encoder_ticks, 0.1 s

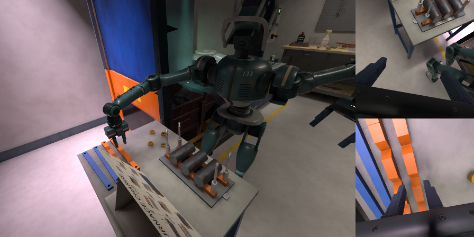R joints 80 40 -88 47 87 -81 107, 593 -393 799, 0 0 -100, -99 17 0, 36. L joints 70 135 -61 130 136 -70 -53, 238 402 1023, 38 -41 -83, -73 -68 0, 110. Torso joints 324. Base. Camera 918 284 1369, -66 -54 -52, -63 78 -2
2953,2498,1049,2581,3039,1121,3266,36,2845,3581,1355,3523,3597,1250,1450,110,324,0,0,2048

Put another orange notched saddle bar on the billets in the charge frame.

2936,2486,1051,2562,3036,1137,3260,36,2844,3580,1356,3523,3597,1250,1451,110,324,0,0,2048
